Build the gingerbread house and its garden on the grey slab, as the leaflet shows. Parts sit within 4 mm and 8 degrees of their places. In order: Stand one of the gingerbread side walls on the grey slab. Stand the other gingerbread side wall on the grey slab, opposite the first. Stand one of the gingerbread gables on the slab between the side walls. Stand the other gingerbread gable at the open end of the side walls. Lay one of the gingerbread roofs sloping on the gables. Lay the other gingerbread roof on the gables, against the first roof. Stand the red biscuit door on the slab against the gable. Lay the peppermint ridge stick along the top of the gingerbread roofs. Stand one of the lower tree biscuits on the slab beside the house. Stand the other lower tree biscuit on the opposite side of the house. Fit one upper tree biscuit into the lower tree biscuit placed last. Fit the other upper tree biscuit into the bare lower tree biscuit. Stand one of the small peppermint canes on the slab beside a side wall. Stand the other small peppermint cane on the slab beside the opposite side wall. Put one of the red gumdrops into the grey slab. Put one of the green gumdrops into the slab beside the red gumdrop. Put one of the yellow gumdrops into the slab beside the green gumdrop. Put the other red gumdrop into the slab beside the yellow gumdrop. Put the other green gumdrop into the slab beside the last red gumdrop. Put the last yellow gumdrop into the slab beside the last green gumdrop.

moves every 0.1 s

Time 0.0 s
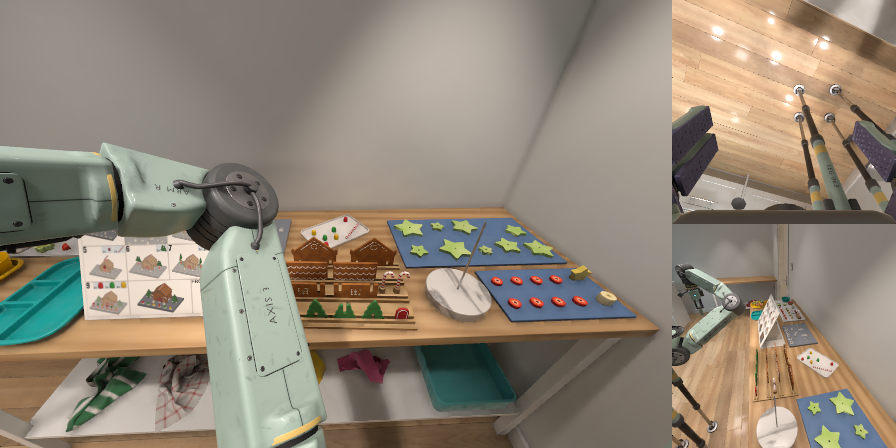C534 R417566255500600500591500541120e468541321 E476533

R500500500500500500460
R502498503500501500460
R505496508500502500460
R511497517500507500460
R516501525500513500460
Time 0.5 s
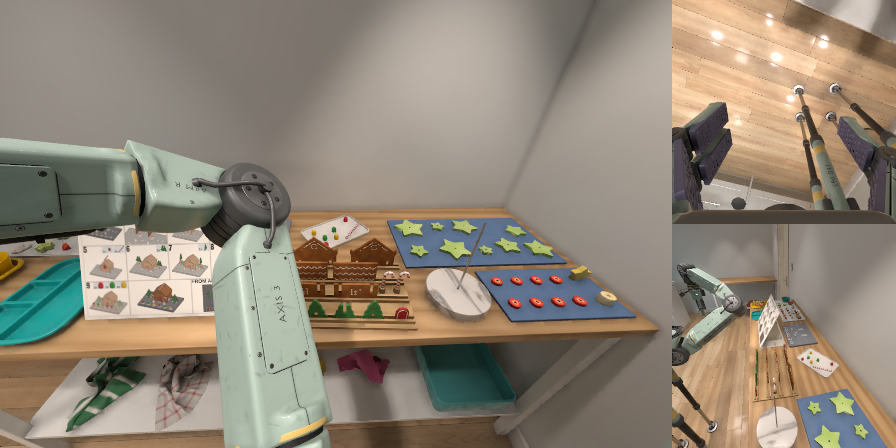C534 R419565258500600500593500537099e471541322 E476533

R520505531500517500460
R521507533500518499460
R522508534500519499460
R521509533500519500460
R521510532501519500460e547504503
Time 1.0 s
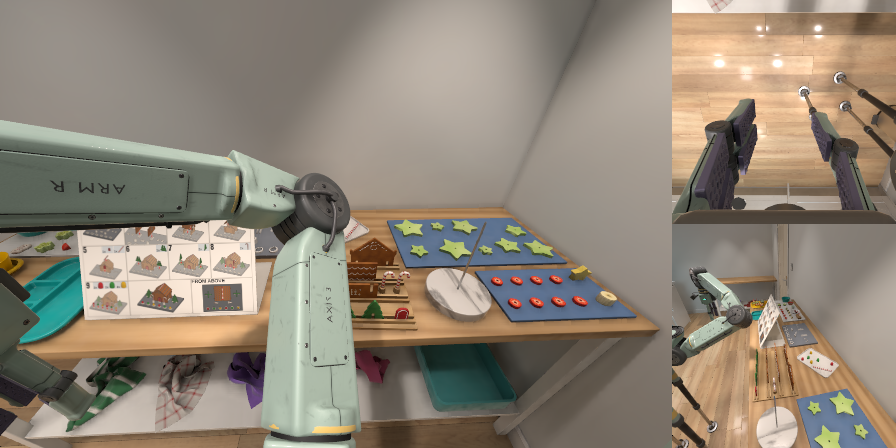C534 R431569278500600499600500500049e492547329 E476533

R521510532501518499460e553496496
R521510532500518499460e549501495
R521511533500519500465e544505494
R521511533500519500500e547500489
R521511532500518499500e543499487
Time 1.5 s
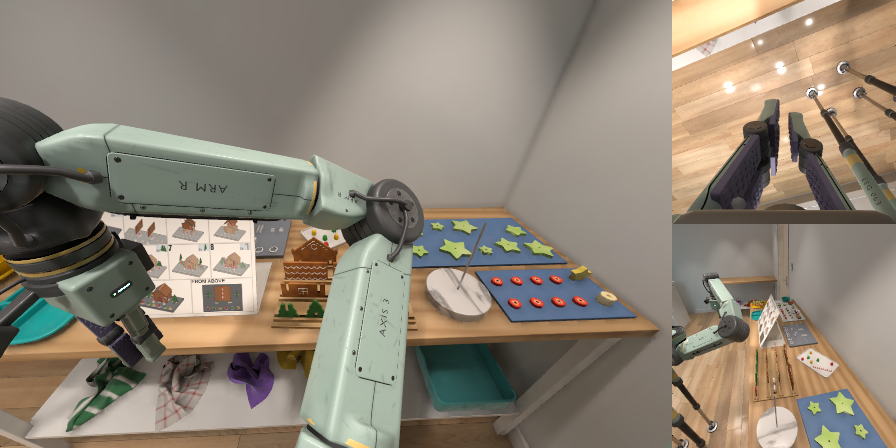C534 R443576295500600499594500466004e519548326 E476533

R521512532500519499500e537505489
R520512532501518500500
R520512533501519500500
R521512532500519500500e532499482
R521512532500519499500e531492478
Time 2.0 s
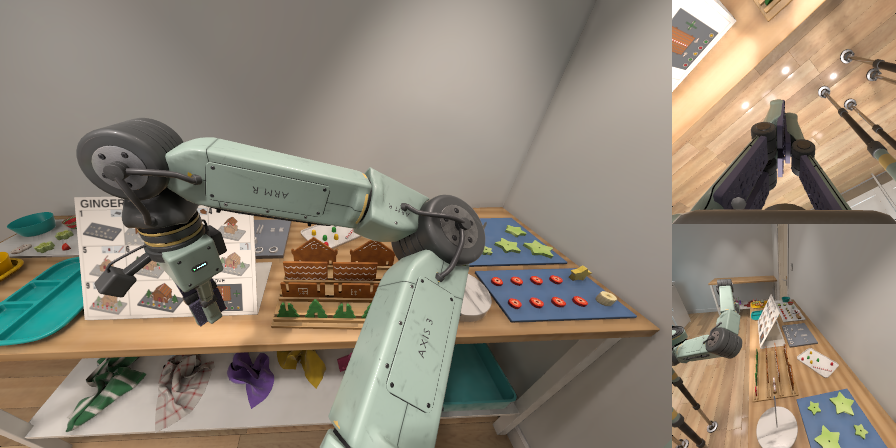C534 R453581311500600499579499438000e537551320 E476533

R521512532501518499500e526497482
R520513532501518500500
R520514532500518500526
R520513532500519500500
R521514532501519500500
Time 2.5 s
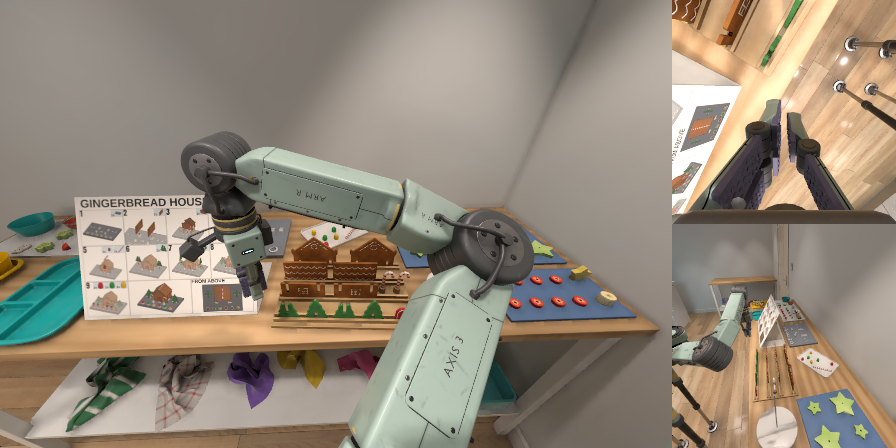C534 R465589330500600498550498413009e549553313 E476533

R520514531501519500500
R520514531501518500500
R519515531500518500500
R520516531500519499500
R519516530501518499500
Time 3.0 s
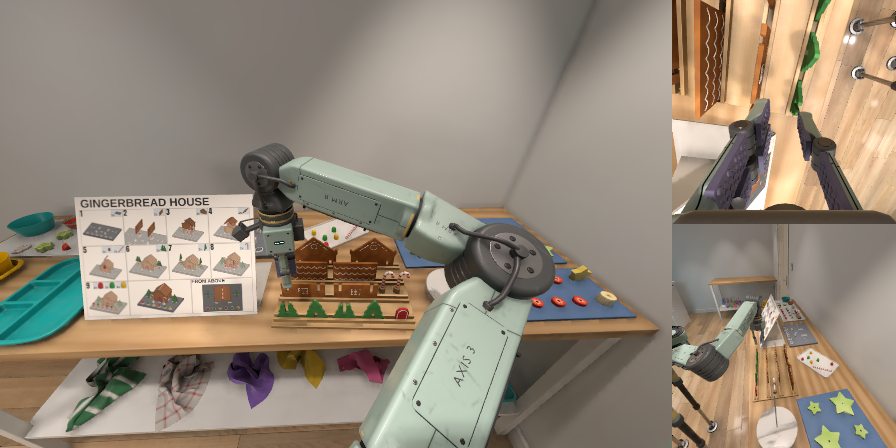C534 R476597347501600498517498401026e554556310 E476533

R518517528501517500500
R515516523500515500500
R510513515500510500500
R504508507501504500500
R501503503
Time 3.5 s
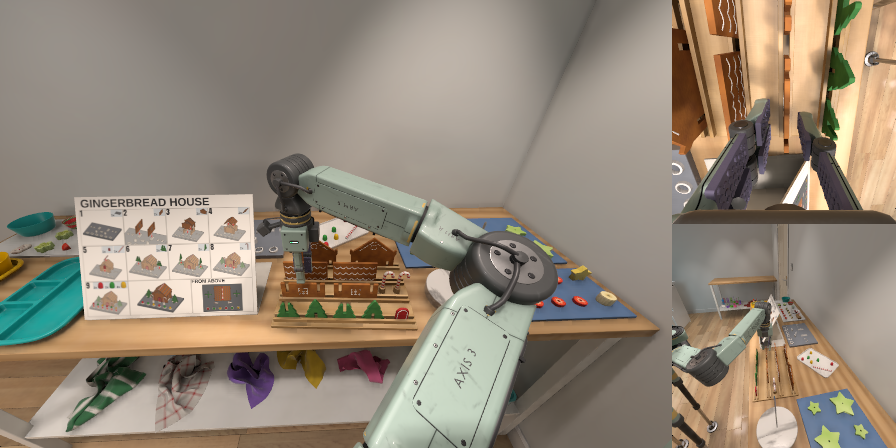C534 R481604356500600498498498400026e556559309 E476533

hold
hold
R500501499
R500507498
R499514497501500500500
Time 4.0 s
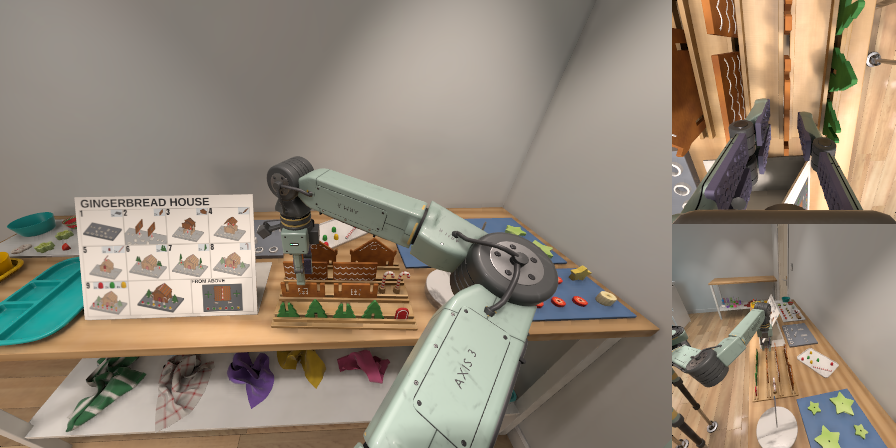C534 R481606356500600499499499400026e557560309 E476533

R499518497
R500519498
R500515499
R500510500
R500506500
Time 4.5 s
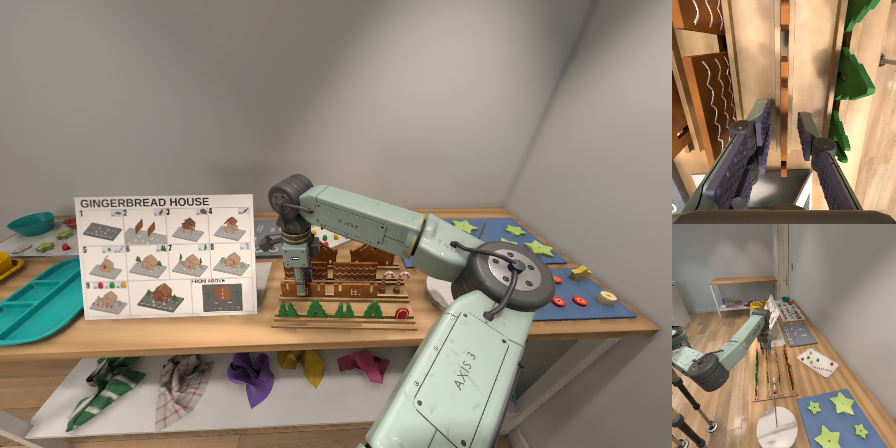C534 R481614355500600500499500400026e558563309 E476533

hold
hold
R500499500500500500481
hold
hold
hold
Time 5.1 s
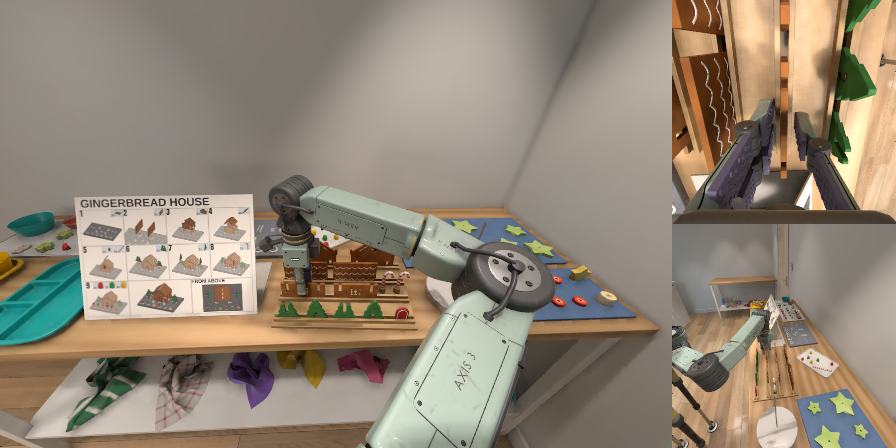C534 R481614355500600500499500400016e558564309 E476533

hold
hold
R500499500
R500495500
R500488500
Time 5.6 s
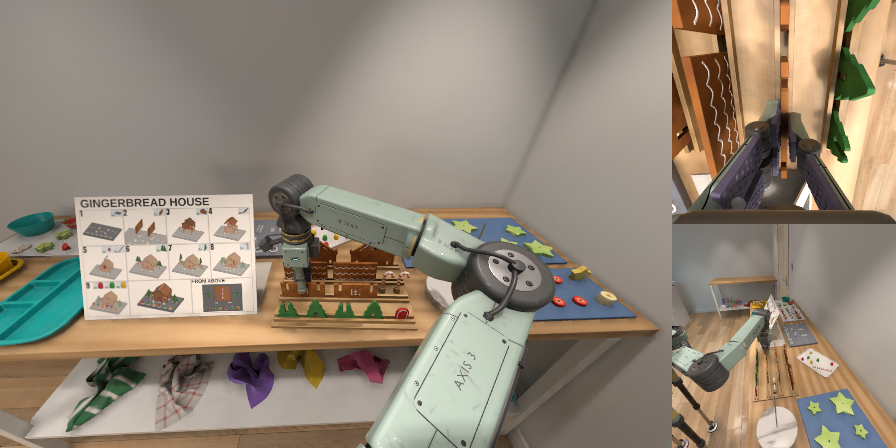C534 R481613355500600500499500400006e558563309 E476533

R500479500
R500471500
R500462500
R500456500
R500453500
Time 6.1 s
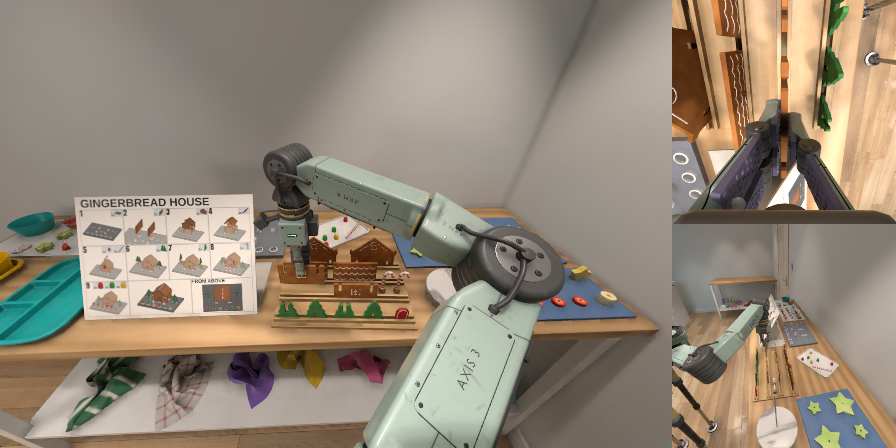C534 R481596355500600500499500400006e556555308 E476533

R500454500
R500458500
R500464500
R500475500
R500485500
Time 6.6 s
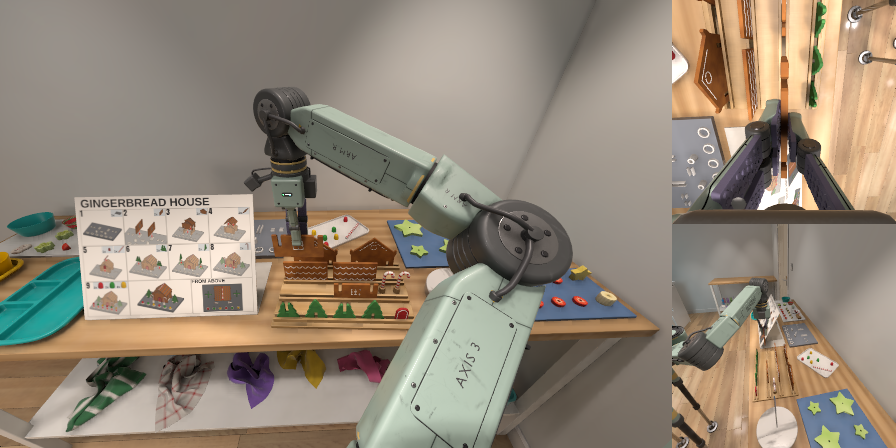C534 R481576355500600500499500400006e551546307 E476533

hold
hold
hold
R500500500
hold
B506504494
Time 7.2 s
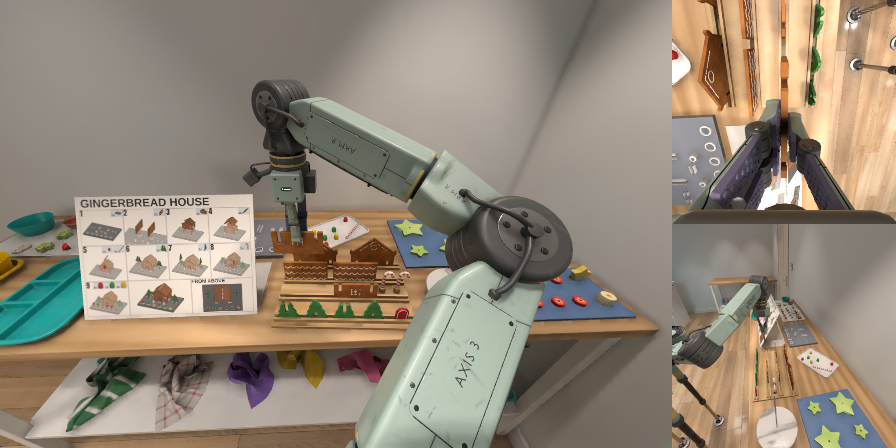C534 R481574355500600500499500400006e551545307 E476533

B516511483
B527520470
B537527460
B545532452
B550534448
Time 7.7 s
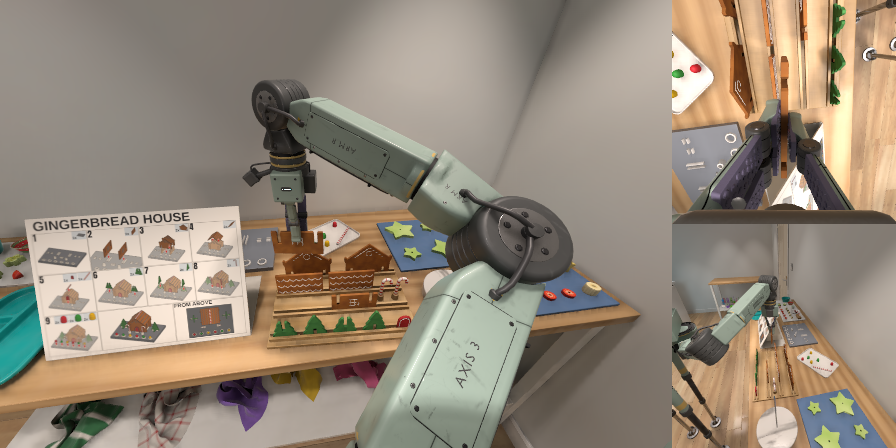C534 R481574355500600500499500400006e551545307 E476533

B551534446
B552535444
B548533448
B542529455
B534524463
